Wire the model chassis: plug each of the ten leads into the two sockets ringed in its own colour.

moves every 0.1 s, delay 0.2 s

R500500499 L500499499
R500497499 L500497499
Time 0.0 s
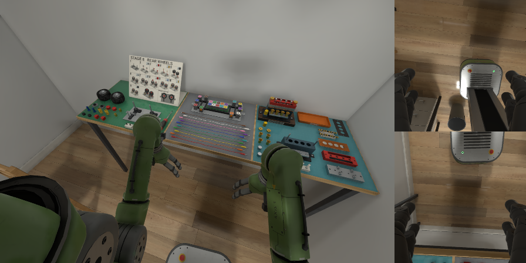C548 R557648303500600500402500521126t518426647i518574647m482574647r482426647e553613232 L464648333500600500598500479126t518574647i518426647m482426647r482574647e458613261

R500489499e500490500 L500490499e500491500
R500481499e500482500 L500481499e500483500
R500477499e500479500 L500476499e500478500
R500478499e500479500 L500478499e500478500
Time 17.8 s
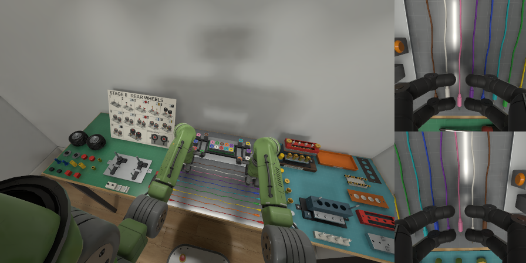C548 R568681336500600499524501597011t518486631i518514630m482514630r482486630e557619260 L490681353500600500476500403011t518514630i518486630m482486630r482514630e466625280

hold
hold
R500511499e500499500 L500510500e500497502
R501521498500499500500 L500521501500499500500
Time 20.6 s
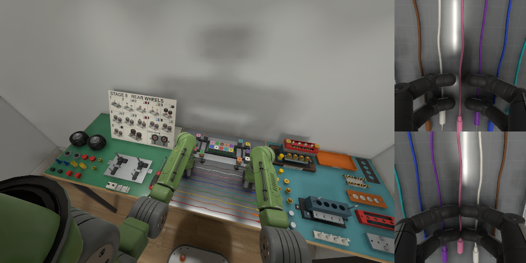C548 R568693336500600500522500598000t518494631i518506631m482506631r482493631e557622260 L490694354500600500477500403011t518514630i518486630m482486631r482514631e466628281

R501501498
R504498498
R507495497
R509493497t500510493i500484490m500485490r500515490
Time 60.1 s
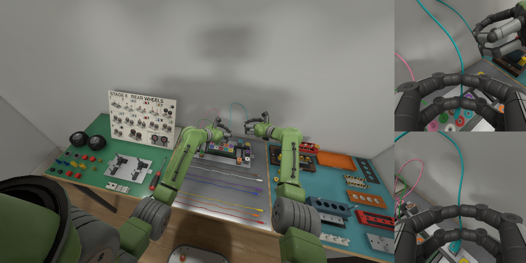C548 R569650401462548579590500543000t518493632i518505633m482506632r482494632e568619279 L545652385569547555563500422000t518507631i518495632m482494632r482506632e470630281

R494530500 L510527498m500510494r500490494
R497517498 L504516497t500493495i500511492m500511493r500489493
R498507498500500500500 L500507497i500512492m500512493r500488493
Lt500493496i500511493m500510494r500490494
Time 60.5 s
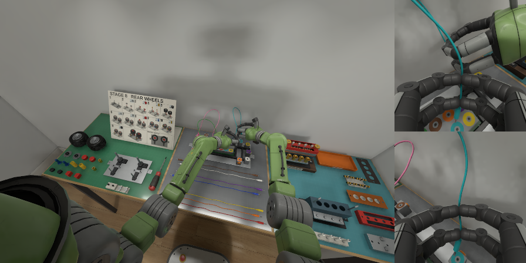C548 R566664404463547580591500542000t518493632i518505633m482506632r482494632e567621280 L552664385569547556563500422000t518507632i518494633m482493632r482507632e472631282

L499500499
hold
hold
hold
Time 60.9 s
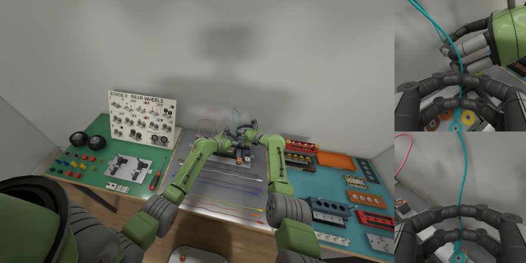C548 R566665404463547580591500542000t518493632i518505633m482506632r482494632e567621281 L552665385569547556563500422000t518507632i518494632m482493632r482507632e473632282

R503501499 L497499496
R506503499 L495500493
R504504499 L495502495
R501504499 L498504498
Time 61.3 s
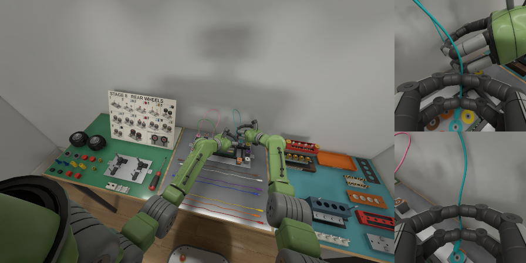C548 R567666404463547580591500542000t518493632i518505633m482506632r482494632e568621281 L551666384568547556563500422000t518507632i518494632m482493632r482507632e472632281

R500504499 L499504499
R499504499 L500504499
R499503498 L499504499
R499502497 L498502498
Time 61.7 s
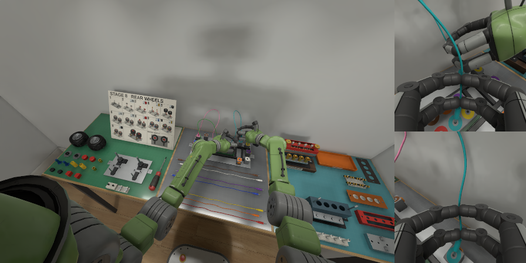C548 R568668404463547580591500542000t518493632i518505633m482506632r482494632e568622282 L551668384568547556563500422000t518507632i518494632m482493632r482507632e471633281

R499501493 L496502498t500495497i500509495m500509495r500492495
R498501490 L494502497
R497502489 L492503497
R497504489 L492504497
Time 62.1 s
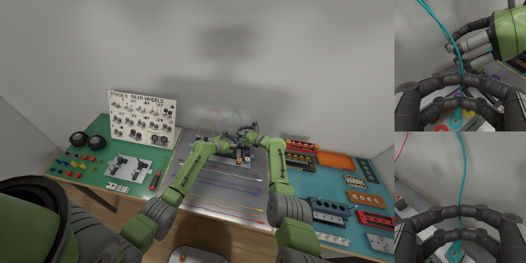C548 R568668403463546580591499542000t518493632i518505633m482506632r482494632e568623280 L550668384569546556563500422000t518507632i518494633m482493632r482507632e471633280

R497506490 L494506498
R498508493 L495508498i500509494r500491495
R499512495 L497512498t500494496i500510493m500510494r500490494
R500514497 L498514498t500493496i500511493
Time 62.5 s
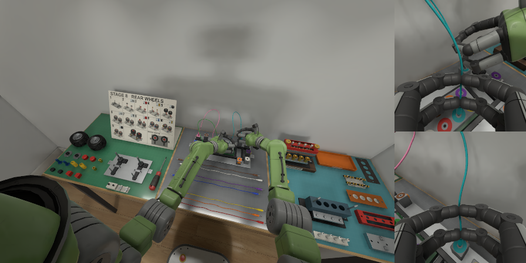C548 R567669400463546580591499542000t518493632i518505633m482506632r482494632e567624278 L548669384569546556563500422000t518507632i518494633m482493632r482507632e470634280

R499515497 L498517497t500493495m500511493r500489493
R499515497 L498518497t500492495i500512492m500512493r500488493
R499517497 L499515498i500513492m500513493r500487493
R499517497 L499516498t500491494i500514490m500514492r500486492
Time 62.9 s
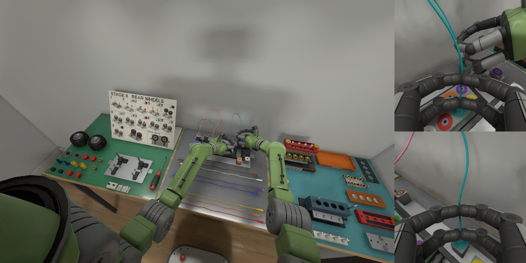C548 R567670401463546581591499542000t518493632i518505633m482506631r482493631e568625279 L548671384569545557563500423000t518507632i518494633m482493631r482507631e470634281

R499517497 Li500515490
Lt500490493i500516489m500515491r500485491
Lm500516490r500484490
Lt500489493i500517488m500517490r500483490
Rm500492496
R499512497t500502497i500496495m500496497r500504497 L499511498t500493494i500511491m500511492r500489492
R499506497t500497498i500503497m500502499r500498499 L499506498t500501497i500500496m500501497r500499497
R499503497t500494499i500508498m500507499r500493500 L499502498t500507499i500493498m500493499r500506499
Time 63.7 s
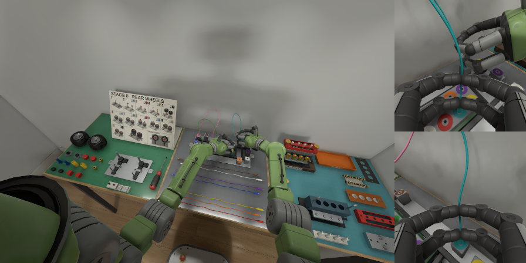C548 R568670401463546581591499542000t518493632i518505633m482506631r482493631e568625280 L548671385569545557563501423000t518507632i518494632m482493631r482507631e471634282

R499499497t500493500i500509499m500508500r500493500 L499499497t500507500i500491499m500492500r500508500
R499494498m500507500r500494500 L499497497t500507501m500492501r500508501
R499492497t500498500m500503500r500497500 L499492497t500502501r500504501
R501487493r500499500 L495487494i500499500m500499500r500501500
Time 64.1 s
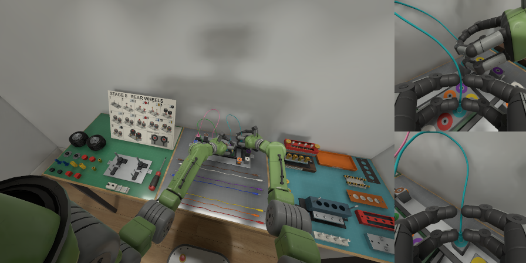C548 R567671399463547580591500542009t518487630i518512630m482513630r482487631e567625276 L547671382568547556563500422009t518513630i518488630m482488630r482512630e469634278

R503478489m500499500 L491478492t500499500
R505466485 L488466490
R506457481 L486458487
R503462471498498498500 L480461480499503503500
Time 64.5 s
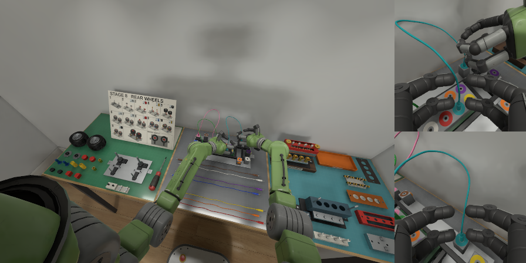C548 R568664396463547580591500542012t518486630i518514630m482515630r482486630e566624271 L544664380568547556563500423012t518514631i518486631m482485631r482515631e467633275

R498473461496495496500 L475471473498506506500
R496484457493492494500 L475484471497508509500
R495493459491490492500 L477494473496510512500
R494498464490489491500 L479500476495512514500
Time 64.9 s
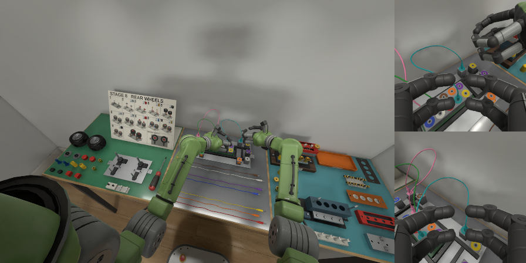C548 R569650382462552577589498546012t518486630i518514630m482514630r482486630e564623261 L536649371568552551559502419012t518514631i518486630m482485631r482515631e463631268

R494501467489488490500 L481503478495512514500
R494503468489488490500 L481505479495512514500
R494503467489488490500 L480505478495512514500
R494502466489488490500 L479504478495512514500
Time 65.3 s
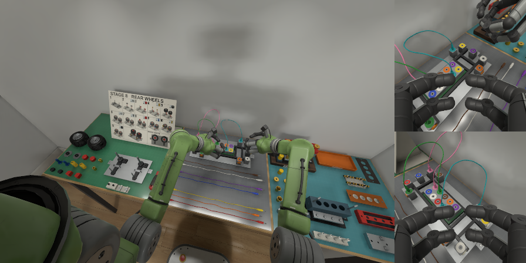C548 R566649367459567562580493560012t518486630i518514630m482514630r482486630e563621257 L527650361564568537544507411012t518514631i518486630m482485631r482515631e462628268

R494503466489488490500 L478504478495512514500e500494504
R495504466489488490500 L478506479494512514500e501496506
R496505466489488490500 L478507480494511514500
R497507467488488490500e496496496 L478507480495511513500e501497503
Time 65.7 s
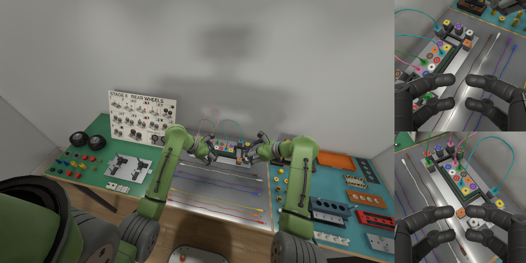C548 R564652352462581544568492573012t518486630i518514630m482514630r482486630e561617254 L517653351554582522526508404012t518514631i518486630m482485631r482515631e461626268

R497507466488488490500 L478507480495512513500
R498506466489489490500 L477508480495512514500
R499507466489489490500e495500494 L477508480495512514500
R499510466489488490500 L477510481495512514500
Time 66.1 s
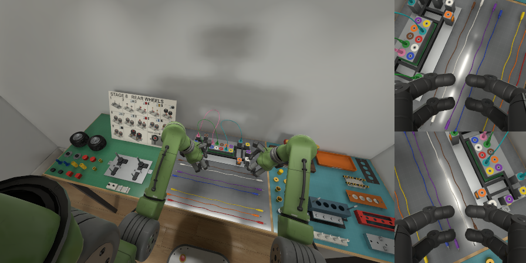C548 R564654339468591526555495583012t518486630i518514630m482514630r482486630e560616251 L509656344541591509511505401012t518514631i518486630m482485631r482515631e461625268

R500512467489488491500 L478513482495511514500
R500515468488488490500 L479516482495511514500
R500519469489489490500 L480518482495511514500
R501526470490489491500 L480522482495511513500
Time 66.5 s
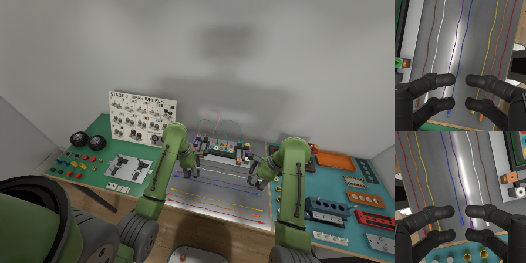C548 R564659323481598505539503592012t518486630i518514630m482514630r482486630e557616246 L497661335520598496492498400012t518514631i518486630m482485631r482515631e461622267

R501533471490490492500 L478529482495510512500e498501491
R501538474493493494500e498508495 L479535483497508509500e496506488
R501539478496496496500e498502493 L482537485498505506500e495514487
R501532484 L487530489
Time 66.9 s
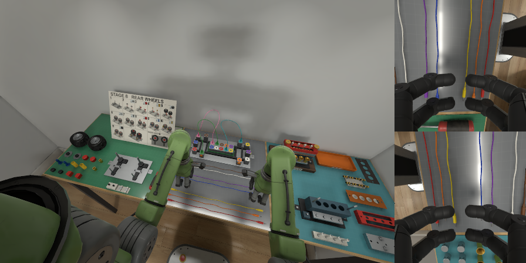C548 R565672310494599489525513596012t518486630i518514630m482514630r482486630e555620241 L488673327501599487478488403012t518514631i518486630m482485631r482515631e460623263

R500520491 L493519494
R500510496 L497509497
L499502499
hold
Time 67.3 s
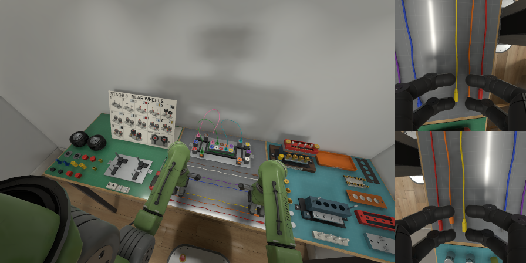C548 R565683304497599486523514596012t518486630i518514630m482514630r482486630e554621237 L483684323497599486475485404012t518514631i518486630m482485631r482515631e459627260

hold
R500510499 L500510500500501500500
R500520500 L500520501
R500521500 L500521500501501500500
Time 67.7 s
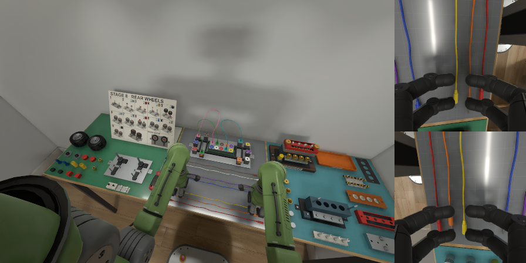C548 R565684304497599486523514596012t518486630i518514630m482514630r482486630e554621237 L483684323497599486475486404012t518514631i518486630m482485631r482515631e459628260

R500516500 L500517500
R500513498 L500512499
R500509499 L500508499500500500500
L499504499
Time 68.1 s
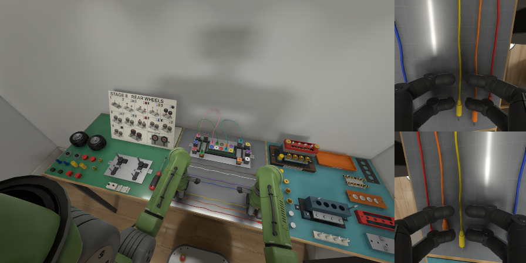C548 R565692305497599486523514596012t518486630i518514630m482514630r482486630e554624237 L483693324496599486474486404012t518514631i518486630m482485631r482515631e459631259

R500502498i500500501
Rm500501501r500500501
Li500499501
Rt500503500i500498501m500498501r500502501 Lt500498500i500502501m500502501r500497500
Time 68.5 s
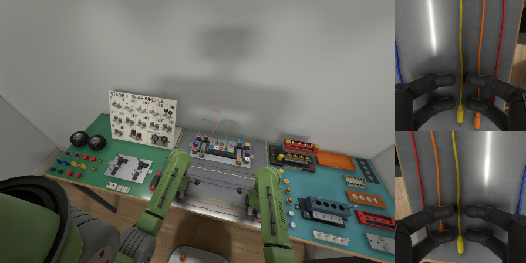C548 R566694305497599487523514596012t518486630i518514630m482513630r482486630e554625238 L483694324496599487474486404011t518514631i518486630m482486630r482515631e459631260

Rt500505500i500496501m500496501r500504501 Lt500495500i500504501m500504501r500495500
Rr500505500 Lr500495500
Rt500504500i500496500m500495500r500505500 L500502498t500496500i500504501m500504501r500495500
R499502497t500504500i500495500m500495500r500505500 Lt500496500i500504501m500504501r500495500
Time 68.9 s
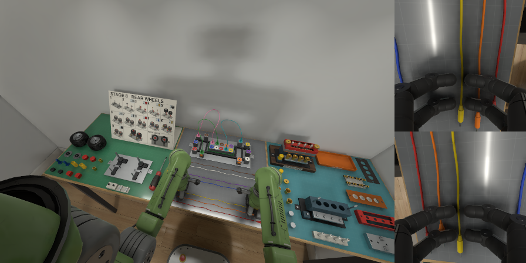C548 R566694305497599487523514596006t518489630i518511630m482511630r482489631e554625238 L483694324496599487474486404005t518511631i518489630m482489630r482512631e459631260

Rr500505500 Li500504501m500504501r500495500
R499500498t500504500i500496500m500496500r500505500 L499499498t500496500i500504501m500504501r500495500
R500492502t500504500i500495500m500495500r500499500 L500491500t500496500i500505500m500505500r500494500
R501480507t500505500m500499500r500499499 L502479505t500495500i500506500m500506500r500494499
